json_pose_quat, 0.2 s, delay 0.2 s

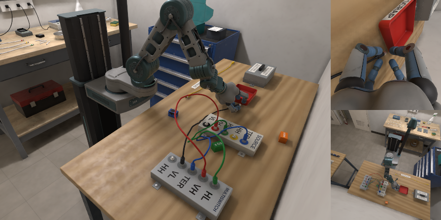R 576 288 29, 34 69 -64, 84 9 54, 32, tips 0 -26 157, 26 0 157, 0 26 157, -26 0 158. Base. Camera 817 -604 583, -49 65 -58, 78 62 2
{"arm": {"position": [0.576, 0.288, 0.029], "rotation": [0.069, -0.529, -0.737, -0.416], "gripper": 0.032, "thumb": [0.000, -0.026, 0.157], "index": [0.026, 0.000, 0.157], "middle": [0.000, 0.026, 0.157], "ring": [-0.026, 0.000, 0.158]}, "base": [0.000, 0.000, 0.000]}

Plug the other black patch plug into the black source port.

{"arm": {"position": [0.576, 0.288, 0.026], "rotation": [0.068, -0.529, -0.736, -0.417], "gripper": 0.024, "thumb": [0.000, -0.021, 0.157], "index": [0.022, 0.000, 0.157], "middle": [0.000, 0.022, 0.157], "ring": [-0.021, 0.000, 0.158]}}
